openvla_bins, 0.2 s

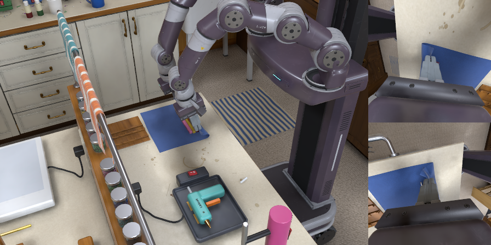R -18 -85 1557, 26 67 69, 89 -45 10, 2. L 44 12 1440, 27 68 68, -89 45 -10, 2. Base. Camera 1780, -4 -76 -64

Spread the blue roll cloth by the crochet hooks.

127 129 128 128 128 128 7 127 129 128 128 128 128 6 128 128 128
